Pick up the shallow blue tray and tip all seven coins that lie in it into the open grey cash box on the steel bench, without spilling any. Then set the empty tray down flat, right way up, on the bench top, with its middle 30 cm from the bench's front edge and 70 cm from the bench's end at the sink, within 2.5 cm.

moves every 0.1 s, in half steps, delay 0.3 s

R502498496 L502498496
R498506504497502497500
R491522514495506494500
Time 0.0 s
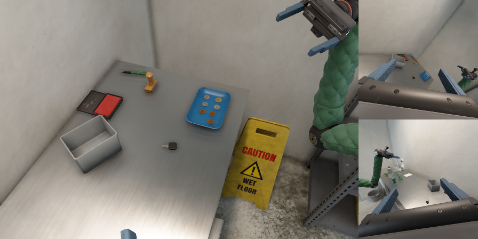C551 R566591387412510454453477585110e638707397 L469589271478513597589463525110e503692162

R482544531489512488500
R474566549482516481500
R468580563481520477500
R467584567480522475494e533522471
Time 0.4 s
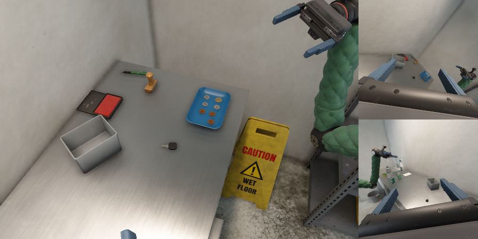C551 R565595390411511457455481587110e639709396 L469589271478513597589463525110e503692162

R468584571480522475500e529518475
R468582571480522475480e529512484
R469580570480522475500e527506491
R469584573478522474479e523502495
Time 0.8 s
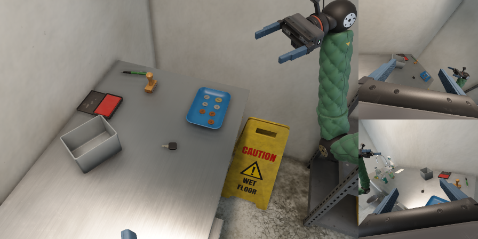C551 R557613404408521467467502594104e647714389 L469589271478513597589463525110e503692162

R469580573480522475500e517498501
R469582570480522475482e514496503
R468584565480522475500e510496505
R468584563480522475494e503496506
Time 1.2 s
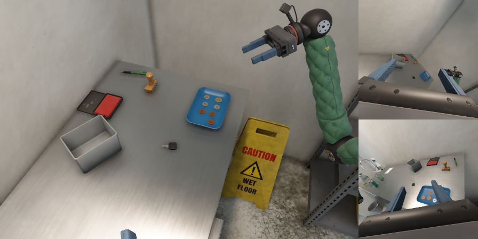C551 R550631420409534477484522596066e653716386 L469589271478513597589463525110e503691162

R468590557480522475500e500498503
R467596550480522475500e497500500
R471594533481522477500e496504496
R471592516481520477500e493508490
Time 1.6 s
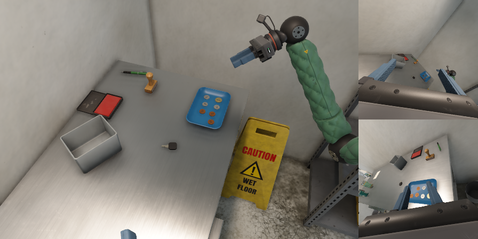C551 R543651435413547485505538592042e656716387 L469589271478513597589463525110e503692162

R477570502486516483500
R486546497489512488500
R496520496495506494500
R500506494
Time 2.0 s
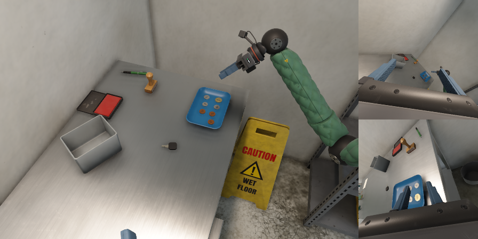C551 R536672441421560489526548584042e656717385 L469589271478513597589463525110e503692162

hold
R500496497
hold
hold
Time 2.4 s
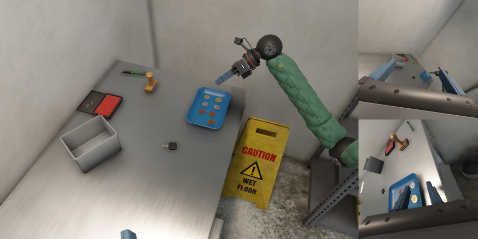C551 R535677441423563490531550581042e656718384 L469589271478513597589463525110e503691162

hold
hold
R503494497
R504492496
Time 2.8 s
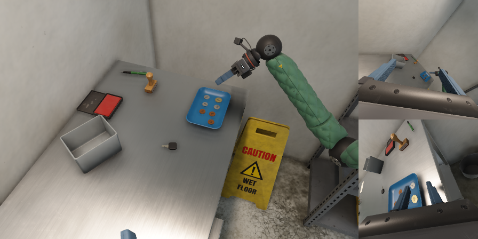C551 R535677441423563490531550581042e656718384 L469589271478513597589463525110e503691162

R503492494
hold
hold
R493510490500500500473
R486524483
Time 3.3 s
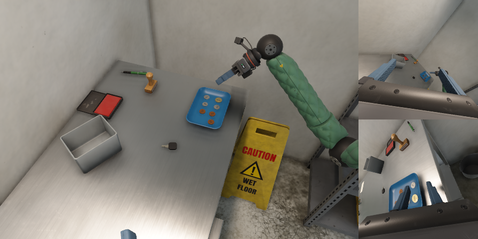C551 R535676441423563490531550581042e656718384 L469589271478513597589463525110e503691162

R486526483
R489520486e491512484
R492516488e491510487
R495512491e492508491
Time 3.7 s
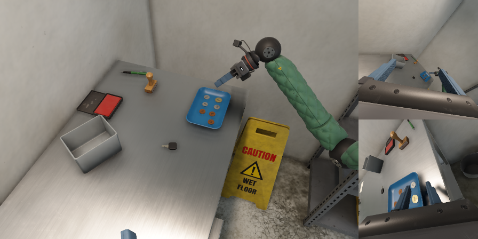C551 R533679439423563490531550581028e656719382 L469589271478513597589463525110e503691162

R497506494
R499504493
hold
hold
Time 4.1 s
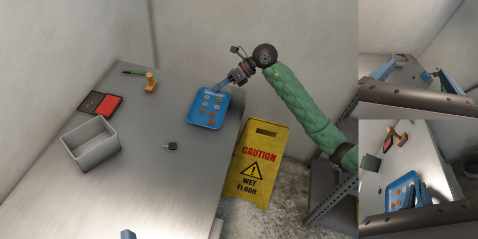C551 R531683437423563490531550581015e656721379 L469589271478513597589463525110e503691162

R501496499500500500485
hold
hold
hold
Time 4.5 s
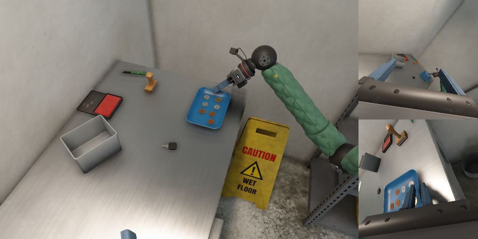C551 R531684436423563490531550581015e656721379 L469589271478513597589463525110e503691162

hold
hold
R501484499
R502468496503502500500
R497444491501504501500
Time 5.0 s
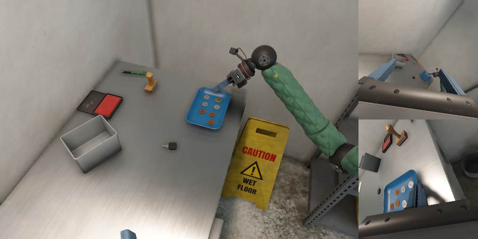C551 R531684436423563490531550581002e656721379 L469589271478513597589463525110e503692162

R491424487499506501500e467484529
R481416480499508501500e452482531
R468418469500510500500e445482529
R453426459500514500500e437484523
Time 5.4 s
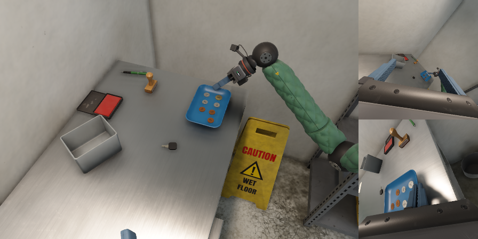C551 R531678436422563492532550581002e655720381 L469589271478513597589463525110e503692162

R445438453499516501500e432488515
R439450447499518501500e429494503
R438460443499518501500e425496496
R434468438500520500500e421496492 L503496497
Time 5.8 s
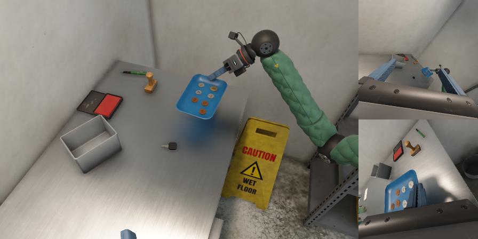C551 R524662430422563498539550578002e644716387 L469589271478513597589463525110e503691162

R433476437500520497500e421494492
R433480440500520494500e424484500
R431482438500518492500e444462534
R431484438500518492500e464434570
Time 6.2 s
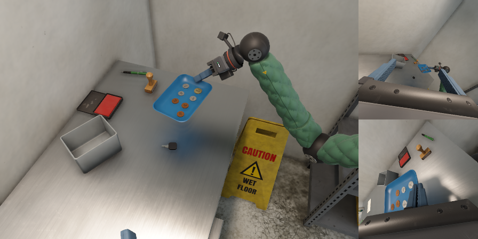C551 R510654418423563509549550571002e629715387 L469589271478513597589463525110e503691162

R432488443499516490500e468418582
R431494444499514490500e459414577
R432496445499514493500e451414565
R441498451499510496500e453424549
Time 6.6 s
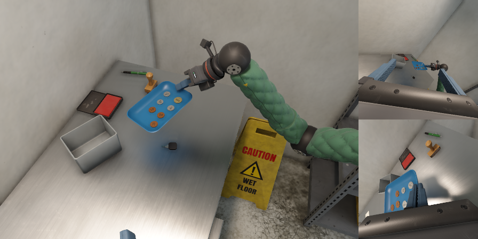C551 R494651405429567521563546563002e618707394 L469589271478513597589463525110e503691162

R450498459499506496500e458434537
R466498472499504499500e467454523
R481496482e478474512
R492498491e489490502
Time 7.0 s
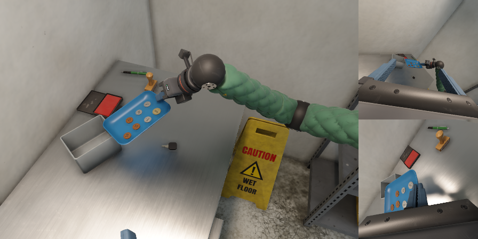C551 R480650394436571529572542556002e609689409 L469589271478513597589463525110e503691162

Re493496498
hold
hold
hold
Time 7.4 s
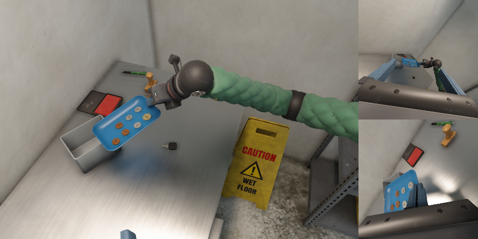C551 R474651390437572530573541554002e605682413 L469589271478513597589463525110e503691162

hold
hold
R503498500
hold
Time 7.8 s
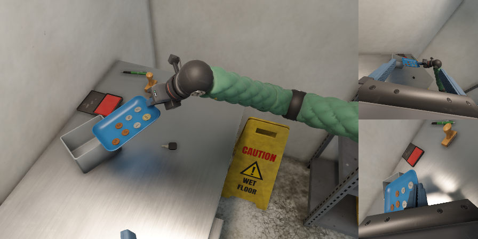C551 R474651390437572529573541554002e605682413 L469589271478513597589463525110e503691162

hold
hold
R501488499499500496500e484484504
R499482499499500490500e474466513
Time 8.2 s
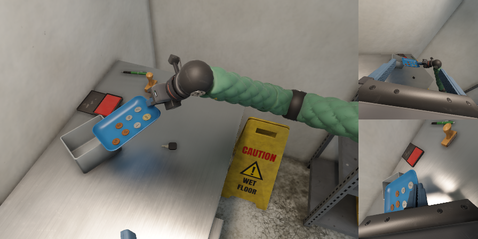C551 R474651390437572529573541554002e605682413 L469589271478513597589463525110e503691162

R497478500499500487500e471458516
R497480500499498487500e471460513
R497478503499498487500e471460513
R497482503499498487500e473462512
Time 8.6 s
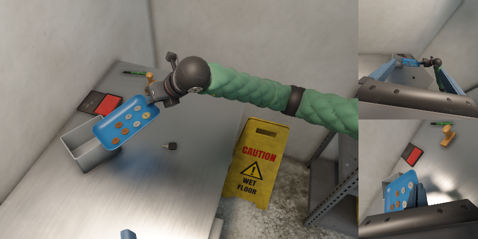C551 R474649390441575529575538554002e603678415 L469589271478513597589463525110e503691162

R494482503500498489500e474460510
R494480503500496489500e476460509
R494480503499496487500e476462509
R494482505499496487500e474462508
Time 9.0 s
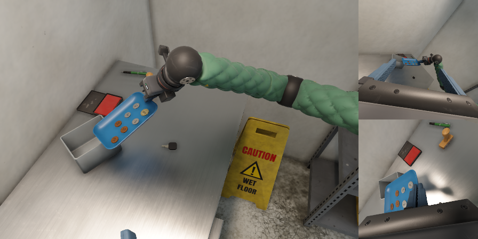C551 R472646391449581528578530555002e599669418 L469589271478513597589463525110e503691162

R491482505500494489500e474460508
R490480507500494489500e473460506
R487476507499494484500e469450507
R484476509499492482500e466438507
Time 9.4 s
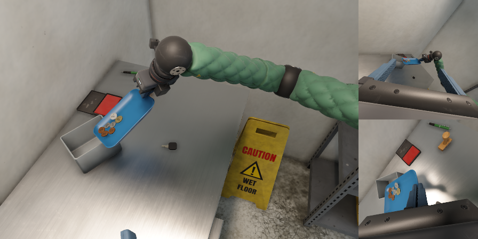C551 R471643392456586527579522558002e595660421 L469589271478513597589463525110e503691162

R476472512502488479500e457426504
R471470513504486475500e450422500
R463468513504484472500e439410494
R457468513504482469500e433402487
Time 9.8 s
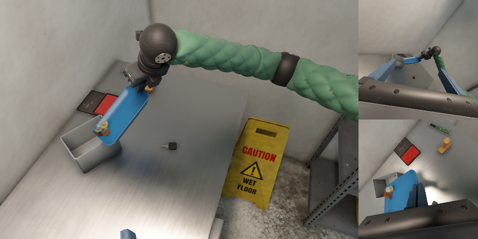C551 R467639395466591525577511562002e590648424 L469589271478513597589463525110e503691162

R454470510507482469500e431398479
R453470508508482471500e425400469
R450472503508484471500e423404459
R446476498509484469500e417406446 Le498504507
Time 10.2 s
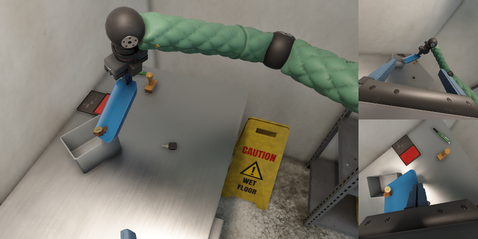C551 R458634398485596525569492572002e579628424 L469589271478513597589463525110e503691162

R445476494511486471500e414408435
R444478490512486469500e406412421
R447482484512488469500e405420408
R450484481514492471500e403430396
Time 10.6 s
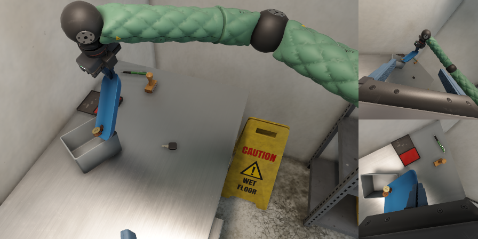C551 R446629399505595532555471578002e565606417 L469589271478513597589463525110e502691162

R464488485512496478500e424456410
R476490489508498485500e440480427
R493496496503498492500
hold
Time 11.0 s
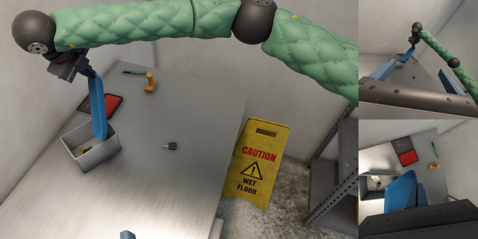C551 R434626396524588542541452578002e549588400 L469589271478513597589463525110e503691162

L506496503
hold
hold
R501498499
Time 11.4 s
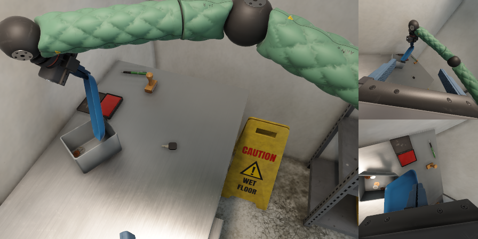C551 R432625395528585544537448577002e543583393 L469589271478513597589463525110e503691162

hold
L503496500
R506490500497500503500
R506482497494498508500e497492494
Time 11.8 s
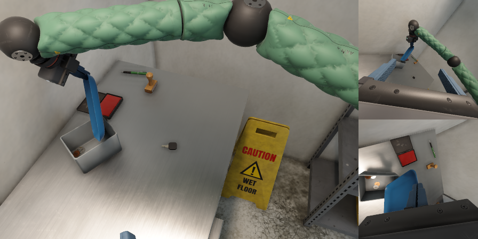C551 R432626395528585544537448577002e543584393 L469589271478513597589463525110e503691162

R508478485488494514500e507482504
R508480462482488519500e519480515
R509490448477486525500e528482524 L504496502
R509504442475488526500e526502528
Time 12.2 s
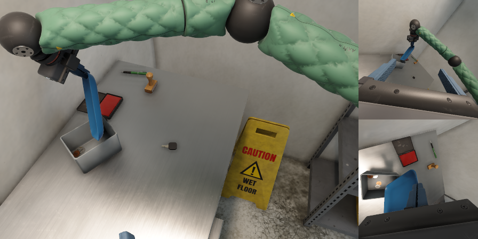C551 R432624394524588542538452579002e544582394 L469589271479513597589463525110e503691162

R506516442475488526500e526522531
R505526441475486526500
R503530442475486526500
R505534441475486526500
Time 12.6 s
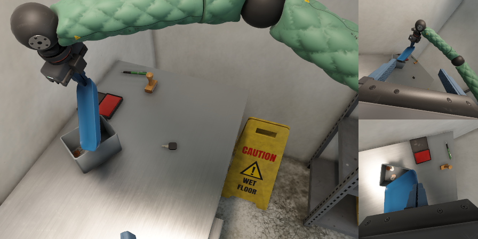C551 R434623383504596529537472589002e553577402 L469589271478513597589463525110e503691162

R505536441475486526500e519572529
R503536442475486526500
R500540445475488526500
R500542445476488528500
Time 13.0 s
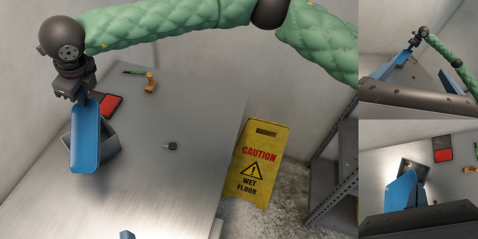C551 R434630370483598511530495595002e560584411 L469589271479513597589463525110e503691162

R500546442475486529500
R499546443475486526500
R498548442475486526500
R498550445476486528500
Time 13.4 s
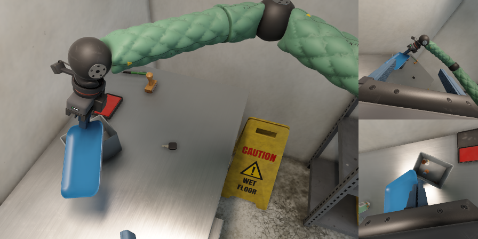C551 R434639358464593492520516597002e567597418 L469589271478513597589463525110e503691162

R496554443475486529500
R496556443476486528500
R496564440477488525500
R496574435478488523500e500584486
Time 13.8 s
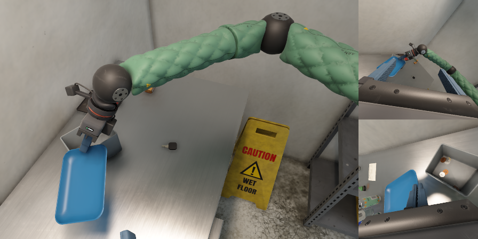C551 R433650346449581471505536593002e572612421 L469589271478513597589463525110e503691162

R496580438484490518500e491576478
R498586445491494511500e484568474
R500576462497498506500e482552475
R501560477
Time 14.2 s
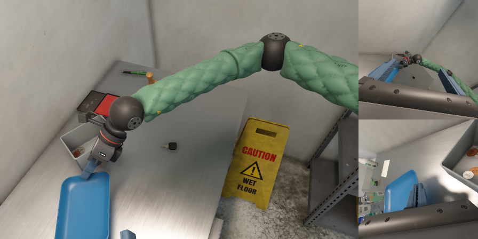C551 R432665333440565454489550586002e575628421 L469589271478513597589463525110e503691162

R502540490
R503526497
R504512499
hold
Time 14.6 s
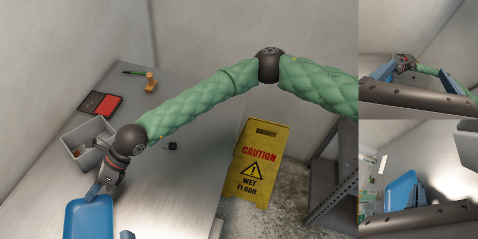C551 R431681326438562452486552584002e574639418 L469589271478513597589463525110e503691162

hold
R503496500
hold
R503496500500500500511
hold
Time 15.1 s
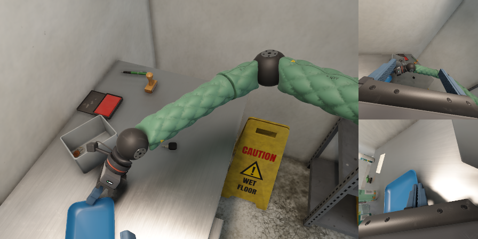C551 R431684326438562452486552584002e574641417 L469589271478513597589463525110e503691162

hold
hold
R506494503
R512486507
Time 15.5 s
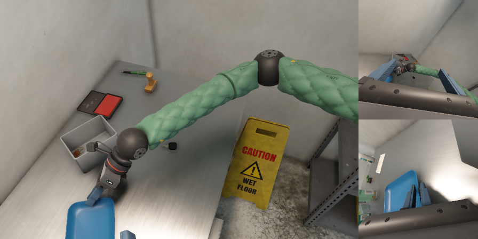C551 R431684326438562452486552584013e574641417 L469589271478513597589463525110e503691162

R526470516
R539450527
R546434534499500501540
R548422537500500500540e540466531
R547418533500500500540e533462527
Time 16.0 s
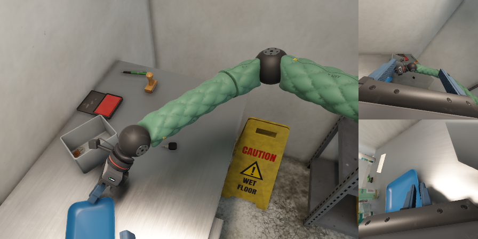C551 R434681328438562452486552584013e577639419 L469589271479513597589463525110e503691162

R540416528500500500540e529464522
R532430522500500500540
R521448513500500500539 L501498499
R512472507
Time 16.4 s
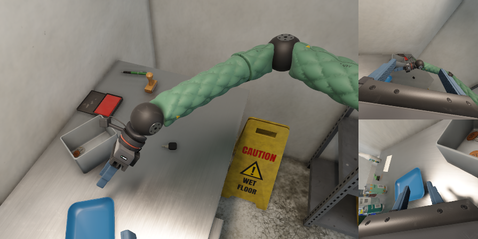C551 R443666335438562452486552584053e586631427 L469589271478513597589463525110e503691162

R507486502
hold
hold
hold
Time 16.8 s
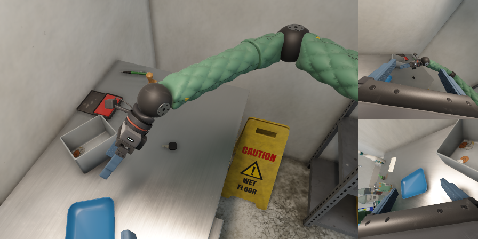C551 R448655339438562452486552584110e591627430 L469589271478513597589463525110e503691162

hold
hold
hold
R499498496
hold
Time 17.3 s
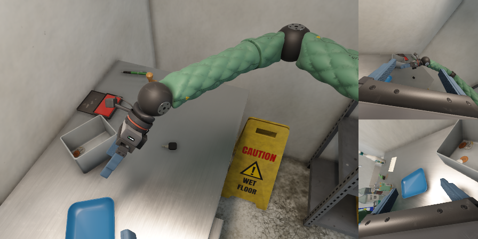C551 R449655339438562452486552584110e592626430 L469589271479513597589463525110e503691162

hold
hold
R504496499
hold
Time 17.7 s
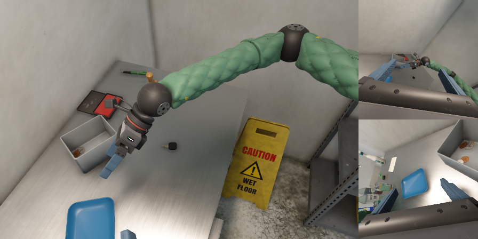C551 R448655339438562452486552584110e591627430 L469589271478513597589463525110e503691162

hold
hold
hold
hold
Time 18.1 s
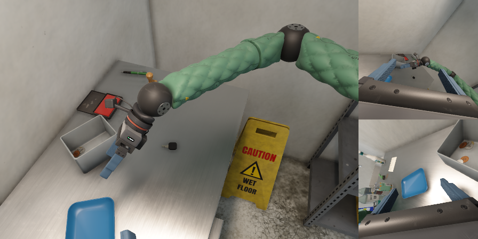C551 R448655339438562452486552584110e591627430 L469589271478513597589463525110e503691162

hold
hold
hold
hold
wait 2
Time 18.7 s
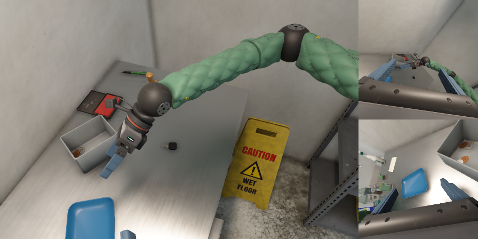C551 R448655339438562452486552584110e591627430 L469589271478513597589463525110e503691162

hold
hold
hold
hold
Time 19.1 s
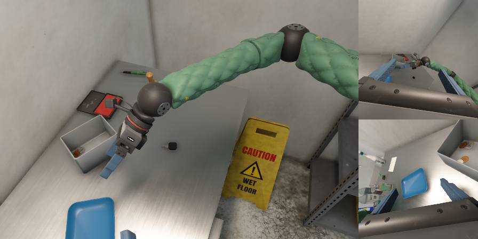C551 R448655339438562452486552584110e591627430 L469589271478513597589463525110e503691162

done
